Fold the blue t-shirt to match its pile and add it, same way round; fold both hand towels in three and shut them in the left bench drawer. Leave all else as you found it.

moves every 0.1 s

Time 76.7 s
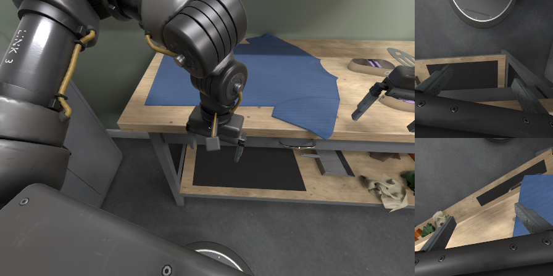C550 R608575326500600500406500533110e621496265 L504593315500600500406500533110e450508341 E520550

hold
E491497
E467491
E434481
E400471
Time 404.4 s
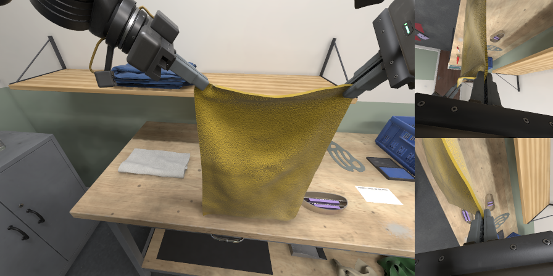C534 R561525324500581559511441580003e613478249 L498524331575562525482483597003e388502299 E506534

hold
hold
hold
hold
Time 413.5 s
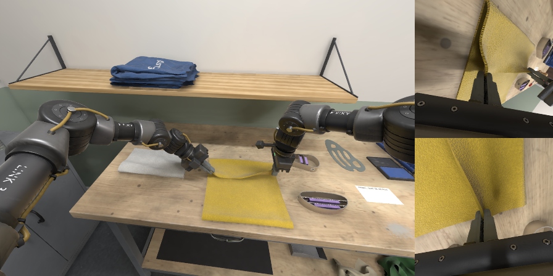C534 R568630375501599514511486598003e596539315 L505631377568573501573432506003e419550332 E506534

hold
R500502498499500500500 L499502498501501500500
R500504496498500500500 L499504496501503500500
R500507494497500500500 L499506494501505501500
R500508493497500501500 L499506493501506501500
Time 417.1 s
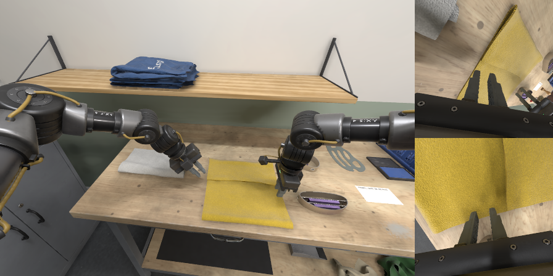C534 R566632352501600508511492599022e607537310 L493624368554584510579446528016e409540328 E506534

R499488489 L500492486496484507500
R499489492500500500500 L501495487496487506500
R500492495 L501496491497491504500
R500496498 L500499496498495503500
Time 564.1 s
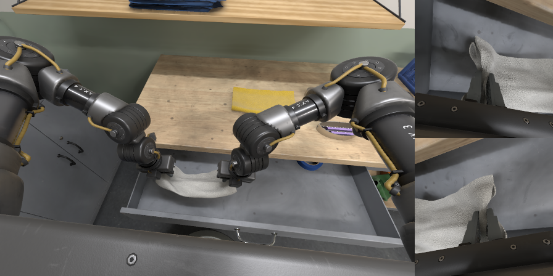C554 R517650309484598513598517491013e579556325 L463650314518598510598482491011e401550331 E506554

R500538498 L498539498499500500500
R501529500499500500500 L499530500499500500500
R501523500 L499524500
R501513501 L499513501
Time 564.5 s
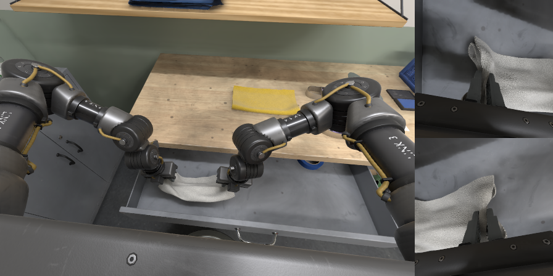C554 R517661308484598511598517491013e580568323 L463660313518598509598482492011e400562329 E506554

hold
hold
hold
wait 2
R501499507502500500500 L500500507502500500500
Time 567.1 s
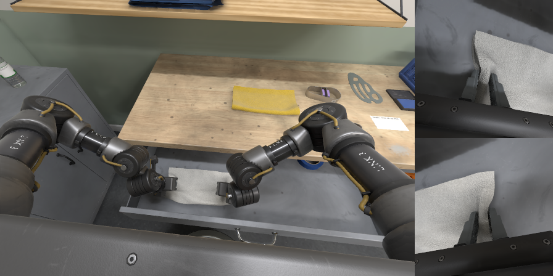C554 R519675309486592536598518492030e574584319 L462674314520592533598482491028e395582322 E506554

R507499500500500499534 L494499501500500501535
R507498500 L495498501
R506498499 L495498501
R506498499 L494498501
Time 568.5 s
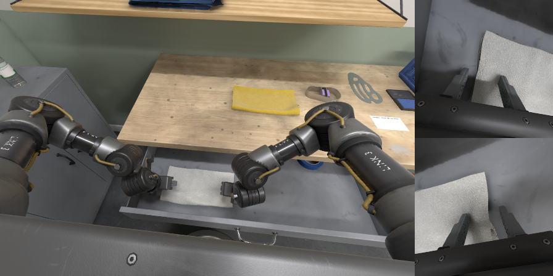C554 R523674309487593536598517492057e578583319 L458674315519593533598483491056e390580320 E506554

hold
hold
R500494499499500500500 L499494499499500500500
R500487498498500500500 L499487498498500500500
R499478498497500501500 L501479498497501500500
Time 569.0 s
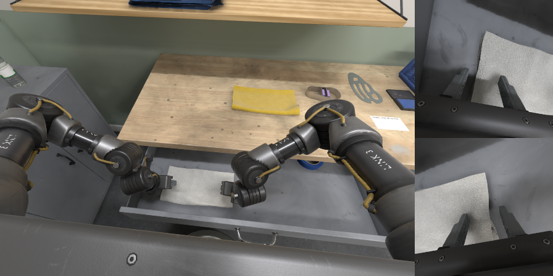C554 R523671308487593534598517491057e577581320 L458671314519593532598483491056e391578321 E506554

R500473499496499501500 L501474498496501500500e507478511
R500470500496499500500 L500470499496501501500e509475512
R499471500496500500500 L500471500496500501500e512470513
R498476500497500500500 L501476501497500501500e513473511
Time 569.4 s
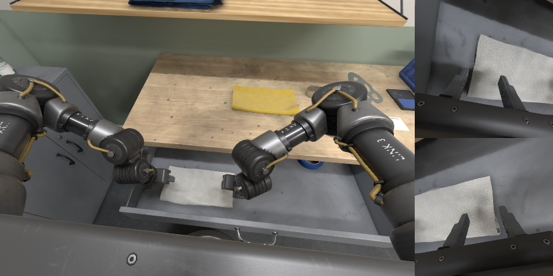C554 R522659308486595529598517491057e577569323 L458659314520594526598482491056e394567326 E506554

R499483500498500500500 L501483500e508482508
R499491500 L501491500e505490505
L501497500499500500500
hold
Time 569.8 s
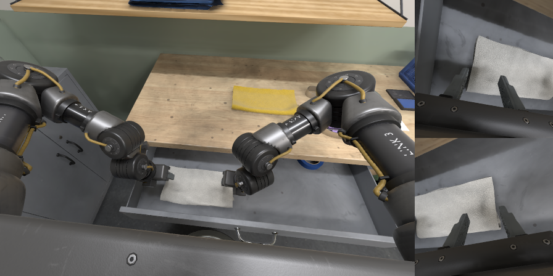C554 R522655308486595527598517491057e576565324 L458655314519595524598483491056e396562328 E506554

hold
R502490504499499500500 L502490504
R504478508498499500500 L504478508499501500500
R509466515 L509466514498501500500
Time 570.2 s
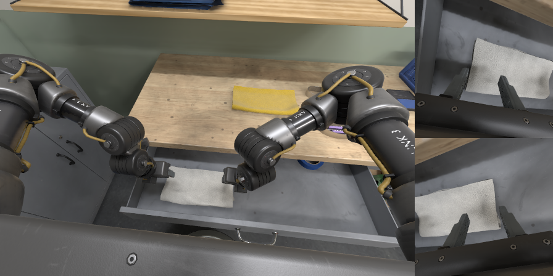C554 R523651310486595526598517491057e579561324 L459651316519595524598482491056e397558329 E506554

R514460520498500500500 L514460520498500501500
R520457525500500500500e535456493 L520457524500500501500
R526458527503501500500e538458489 L526457527503499500500
R531462528506501500500e540465485 L531461529505499499500
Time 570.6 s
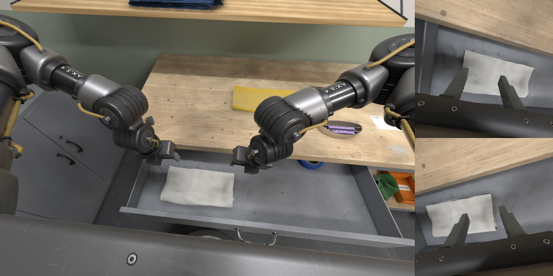C554 R530634319486595527598517491057e592544322 L467634325519595524598483491056e404539331 E506554

R534466530506501500500 L534466530506499499500
R534476531506501499500 L535477531507499500500
R535485533506501499500 L536485533507499500500e535485505
R537491535507501499500 L537491535507499499500
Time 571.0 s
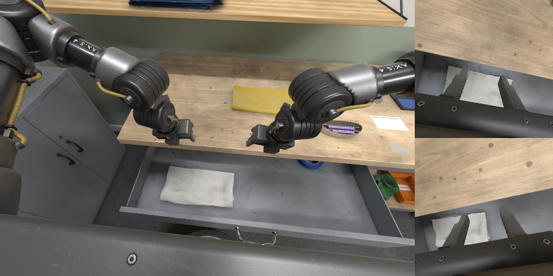C554 R544623333487593535598517491057e609536314 L481623338519593533598483491056e417529333 E506554

R538492537508502499500 L539492537507499499500
R539493538508502500500 L540493537507499499500
R539494539507501500500 L540494538508499499500
R540495540507501499500e528506478 L539495540508498499500
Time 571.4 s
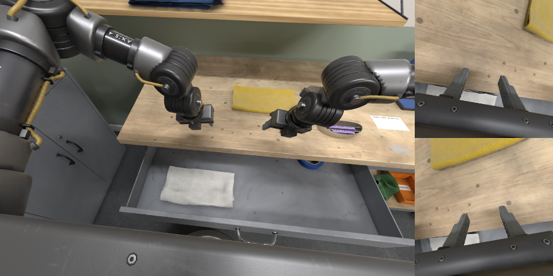C554 R560620349488589545598518491057e625539304 L497620354519589542598483491056e431529335 E506554

R539496540508501499500e522505481 L539496541508498499500
R537497541508502499500 L537497542508499499500
R535499541507502499500 L535498542508499499500e531508499
R533500543506501500500 L533500543507499499500e531508498
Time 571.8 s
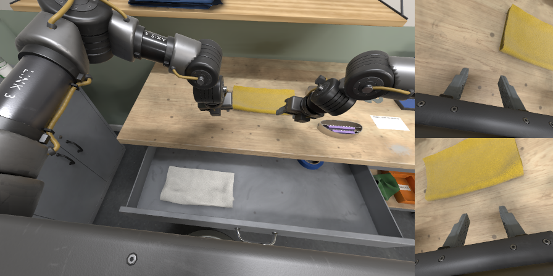C554 R576619366490584554598517491057e633542298 L513618372519584551598483491056e445532335 E506554

R531504542506501500500 L531504542505499499500
R529509543505501500500 L530509543505499499500
R528512543505501499500 L529512544505500499500
R527516545505501499500 L527516545505500499500
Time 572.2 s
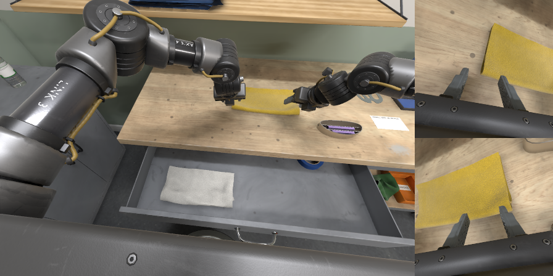C554 R588622384491580559598517491057e633547298 L525621389519580557598483491056e458539334 E506554

R524518544504500500500 L524518544505499499500
R519515536504500500500 L520517536504499499500
R513511526 L514513527503500500500
R506507513 L507506514
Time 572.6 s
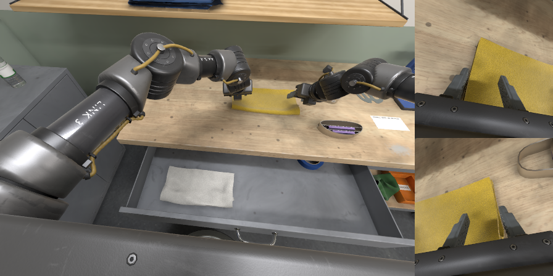C554 R597628399492577563598517491057e628553302 L534628404519577560598483491056e473551330 E506554

R499502504 L501502505
hold
hold
hold
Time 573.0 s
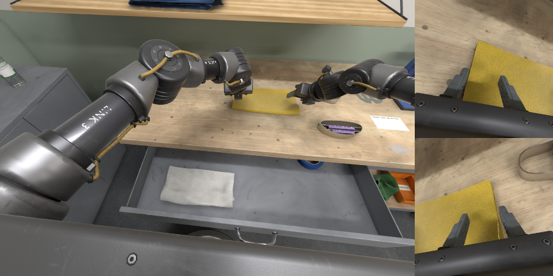C554 R597629400492577563598517492057e628554303 L535628406519577561598483491056e475553329 E506554

hold
hold
L499501500
hold
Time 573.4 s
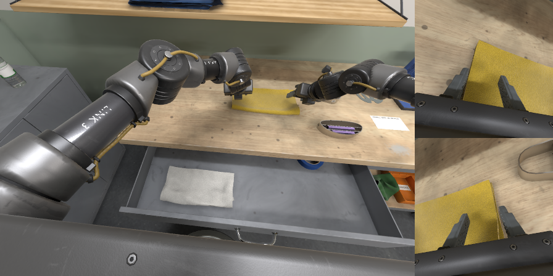C554 R597629400492577563598517491057e628554303 L534629406519577561598483491056e475553329 E506554

hold
hold
R500502500 L500502499
R500505500 L500505499
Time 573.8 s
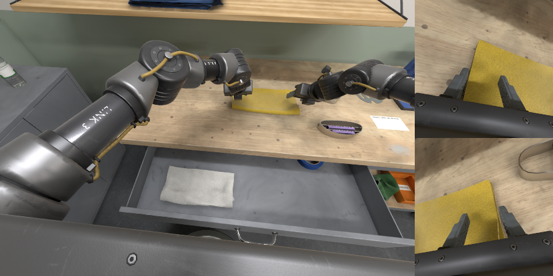C554 R597629400492577563598517492057e628554303 L534629406519577561598483491056e475553329 E506554

R500509500 L499509500
R501512500 L499511500
R501513500 L500512500
R500512500e498504501 L500512500
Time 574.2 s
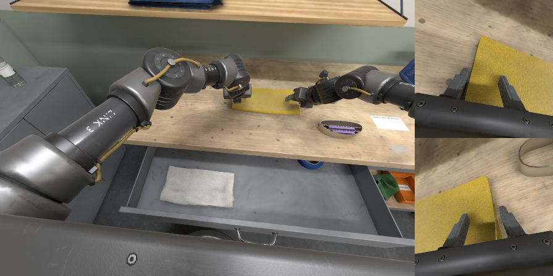C554 R597634400492577563598517491057e627557303 L534634406519577561598483491056e475556329 E506554

R499510500 L500510500e499513499
R499506500 L500507500
L499504500
R500501500
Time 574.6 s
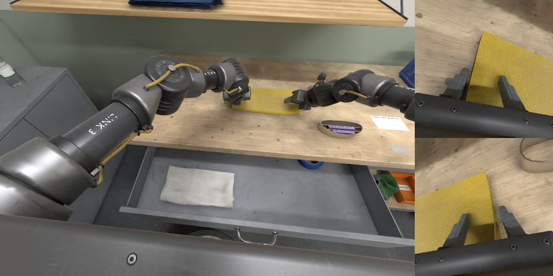C554 R597636401492577563598517491057e626558304 L534636406519577561598483491056e475560328 E506554

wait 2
R500501500 L500502500
R500502500
L500502500
hold
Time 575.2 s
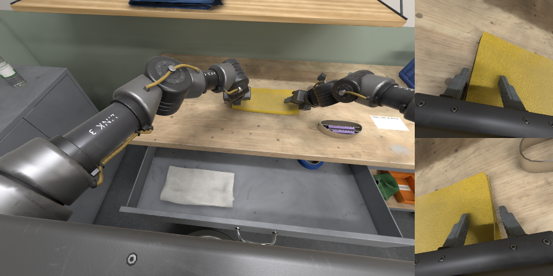C554 R597637401492577564598517492057e626558304 L534637406519577561598483491056e475560329 E506554

hold
R498502500500500500493 L502502500500500500493
R496502500 L504502500
R494502500 L505502499
R495502501500500500493 L505502500500500499493
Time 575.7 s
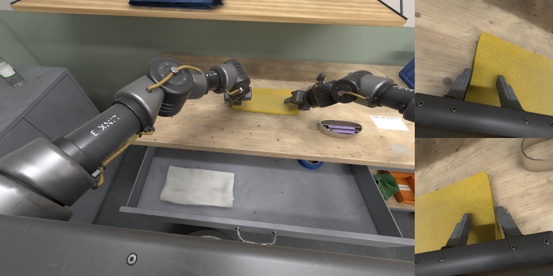C554 R597637401492576564598517491050e626558304 L535637406519576562598483491049e477561328 E506554

R494502501 L506502499
R495501501500500500493 L505502500500500500493
R495501501 L506502500
R496502501499500500493 L504502500499500500493
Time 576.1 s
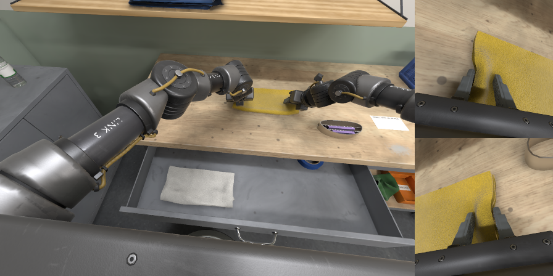C554 R594637401492576564598517491036e625559305 L538637406519576562598482491035e479562327 E506554

hold
R499502501500500500493 L500502500500500501493
R499502501500500500500 L500502500500500501500
R501503500499500500493 L500502500500500501493
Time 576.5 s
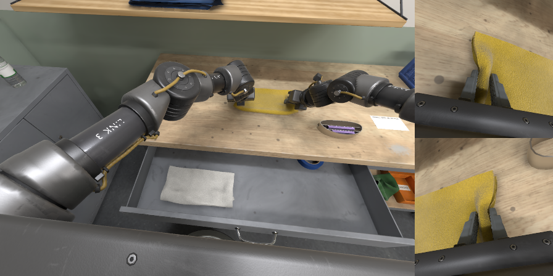C554 R594637401492576564598518491023e625559305 L539637406519576562598482491023e480562326 E506554

L500503500499500500500
R501503501500500499493 L499503501499500500493
hold
R501503500499500500495
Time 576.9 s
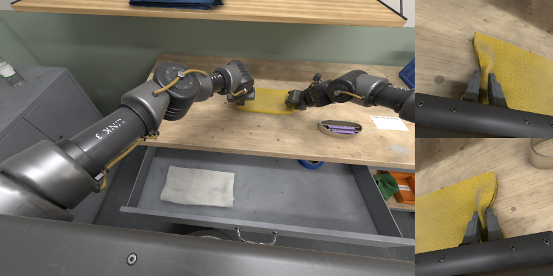C554 R593636401492576564598517491013e625559305 L539636406520576562598482491016e480562326 E506554

R501503500499500500500 L499503501500500501494
L499503500500500501494
hold
R502503501500500500496 L499504501499499500504
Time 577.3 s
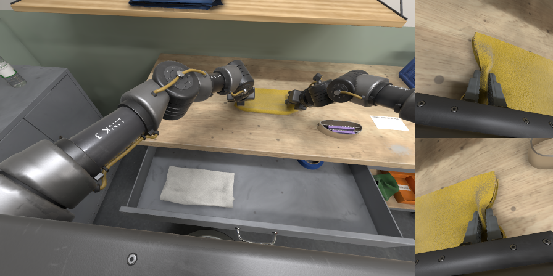C554 R593636401492576564598518491011e625559305 L539636406520576562598482490015e480562326 E506554

R502503501500500500504
hold
hold
R501503500499500499500
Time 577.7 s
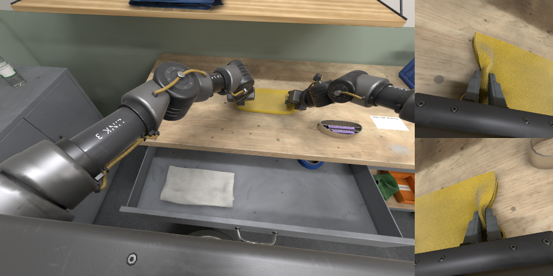C554 R593636401492576564598518492011e625559305 L539636406520576562598482491015e480562326 E506554

R501502500499500499490 L499502501499500501490
R501498501 L499498501
R501492501 L499493500499500501494
R501484501 L499486500499500500494
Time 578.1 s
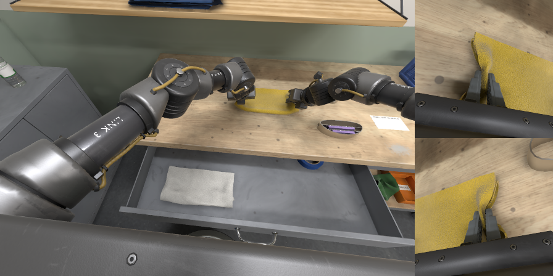C554 R593634401492577564598517492009e625558305 L538634405520577561598482491012e480560326 E506554

R500477499499500500500 L499479499499500500494
R500475495498500500500 L498475496
R501476491498500500500 L499476491498500501500
R501478486498500500500 L499477487
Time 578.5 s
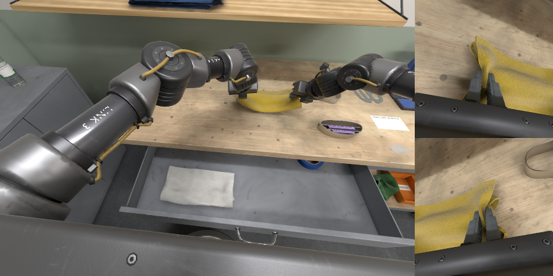C554 R593624398492578562598517491009e627552303 L539625403520578559598482491011e477553328 E506554

R501480483497500500500 L500479484498500501500
R501484484 L500484485498500500500
R501489487498500500500 L500488488498500500500
R501494493 L499494493
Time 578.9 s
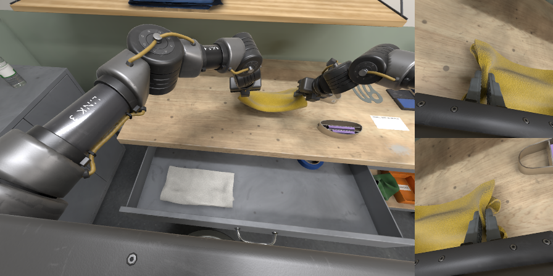C554 R594618393492580560598517491009e631547300 L539618398520579558598482491011e473546330 E506554

hold
L499501500
hold
R500500500500500500500
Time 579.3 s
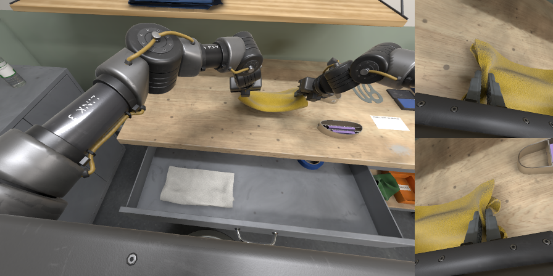C554 R594619392492580560598517491009e631547300 L539618397520580557598482491011e473546330 E506554

hold
hold
R500499492499500500500e503495497 L500499493499500501500
R501498483498500500500 L501498484498500501500
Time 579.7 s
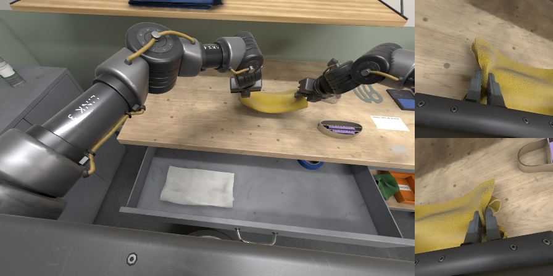C554 R594619390491580559598517491009e631546299 L539619395519580557598483491011e473546329 E506554

R503495473497499501500 L502495473497501500500
R504495465496499501500 L502495465496501500500
R503495462496499500500 L502495462496501501500
R503497462496499500500 L502497462496501501500
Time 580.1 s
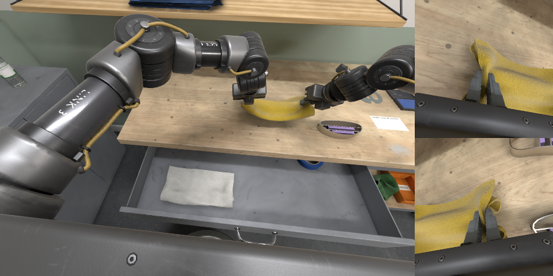C554 R595617377490583555598517492009e638544292 L540617381520583553598482491011e470543331 E506554

R503497463495499501500 L502498463495501501500
R502498463495500501500 L502498463495500501500
R502499462495500500500e513493480 L502499463495500501500
R502500462495499500500e511494482 L502499462496501501500e503494498
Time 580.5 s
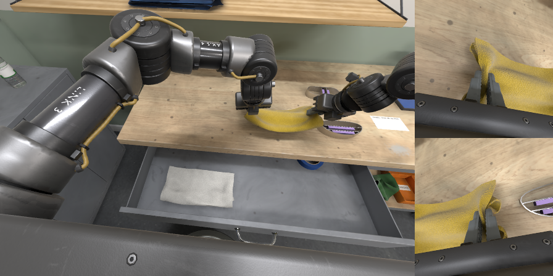C554 R596616361489586550598517491009e644542284 L541616366520586547598482491011e469540331 E506554

R502499462495499500500e512496480 L501499462496501501500e505492497
R502500462495499500500e511499481 L501500462495501501500
R502501462495499501500e511498480 L501501463495501501500e506491496
R502501462495499501500 L501501463495501501500e507487495
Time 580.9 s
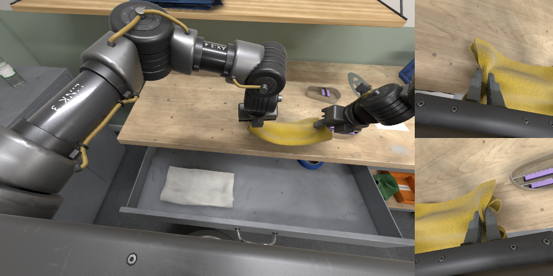C554 R597616346488589544598518491009e649541276 L542616351520589542598482491011e471537330 E506554

R501502459495499500500 L501502460495501501500e509488494
R501503457495499500500 L501503458495501501500e512486492
R501506457495499500500 L500505458495501501500e513490492
R501507457495499501500 L500507457495501501500
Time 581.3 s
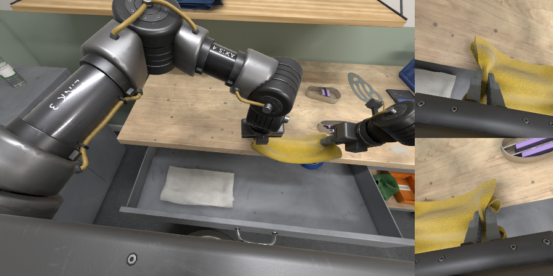C554 R598618329487591539598517492009e653542267 L543618334520591535598482491011e476532327 E506554

R500509460495500501500 L500509460495501501500e512501494
R500511462494500500500 L500511463495501501500e514497492
R500513468494499500500 L500513469495501501500e512497493
R501515475495499500500 L499514476496501501500
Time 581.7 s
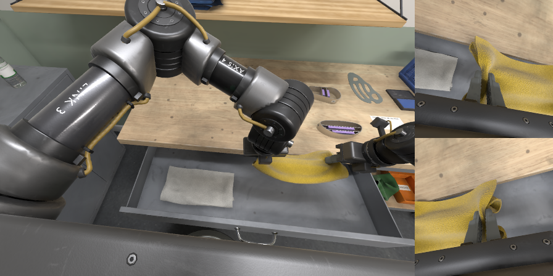C554 R598623314486594532598517491009e656544259 L543623319519594529598482491011e481532324 E506554

R501521481 L499520482
R501527485498500500500 L500527486498500500500
R501534489 L500535489e506533501
R501539492499500500500 L500539492499500500500
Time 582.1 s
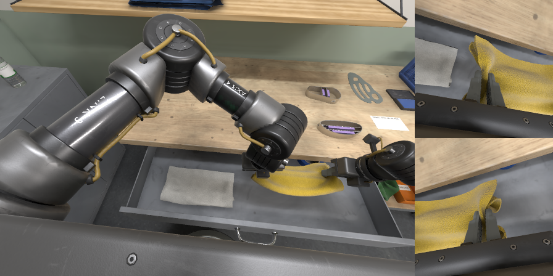C554 R598634309486595529598517491009e657549257 L544635313519594526598482492011e484540324 E506554

R501539495 L500539496
R501538498 L500538499
R500537502501500500500e498514506 L500537502e499537500
R501535504 L499535505501500500500e495541500
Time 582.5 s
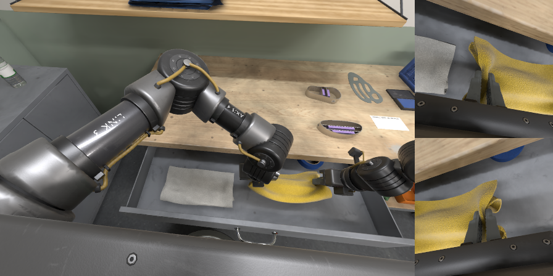C554 R598650308486595529598517491009e656556258 L544650313519595526598482492011e485554324 E506554

R501528506501500500500 L499529507e493536500
R500521505501500500500 L499521506e492530500
R501511503 L499511504501501500500
hold
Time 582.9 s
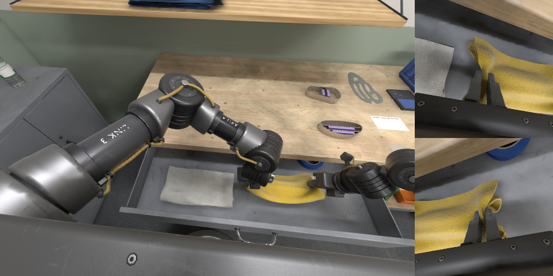C554 R599658310486594530598518491009e655560260 L544658315520594527598482491011e483567323 E506554

hold
hold
hold
R500500501
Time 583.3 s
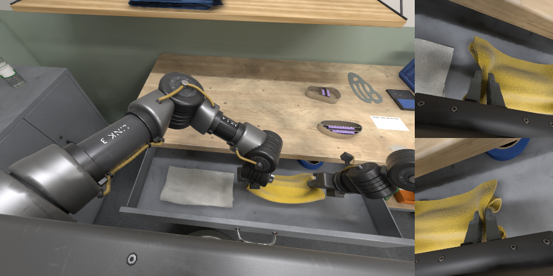C554 R599658310486594530598518491009e655560260 L544658315520594527598482491011e483567323 E506554

hold
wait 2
R500503501501500500500 L499504501501500500500
R500508500502500499500 L499508501502499500500
R501513499504501499500 L500513500504499500500
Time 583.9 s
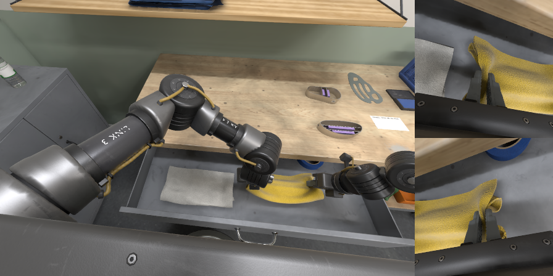C554 R599660310486594531598517492009e655561260 L544660315520594528598482491011e483568323 E506554

R501516498504501499500 L500516499505500500500e503518494
R500517495503501500500 L499517495503500500500e499524494
R499517492 L498517492e498523494
R499516490 L497516490e500517494
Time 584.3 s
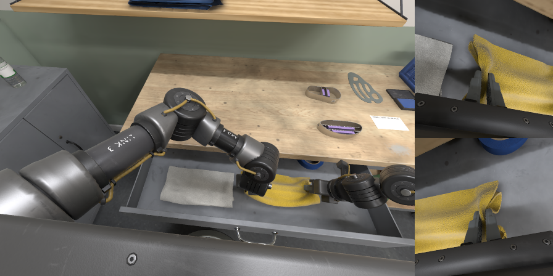C554 R598666308487593535598518491009e655565259 L544666313520593532598482491011e483576320 E506554

R499515489 L498515489e499520493
R499515488 L498515488e497524492
R499514488 L498515488e498521492
R499511490 L498511490
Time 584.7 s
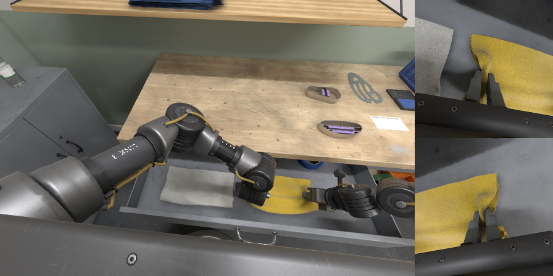C554 R598673303487593535598518491009e655569257 L543673308520593532598482491011e483584318 E506554

R499508492 L498508492
L499504495
hold
hold
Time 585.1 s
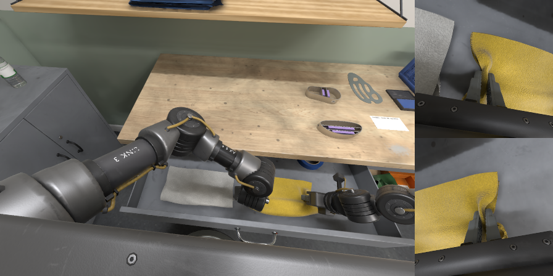C554 R598674301487592536598518491009e655570256 L543674306520592533598482491011e483586317 E506554

R500502499
R501502499499500500540 L499502500499500501540
R503501499499500500540 L497501500499500501540
R505500499499500500540 L495500500500500501540
R505499499500500500540 L495499500500500500530
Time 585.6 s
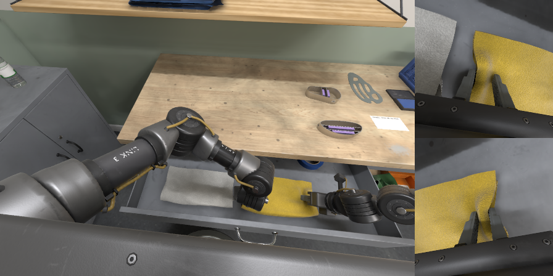C554 R599674301487593535598518491029e655569256 L542674306519593533598483491040e483586317 E506554

R505498499500500500528 L495498501
R505497499 L495497501
R505497500 L494497500
R505497500 L494497500
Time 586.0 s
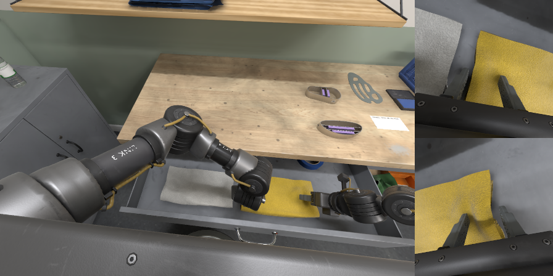C554 R601673301487593535598518491057e656568253 L540674306520593532598482491056e481586318 E506554

R505498500 L495498501
hold
hold
hold
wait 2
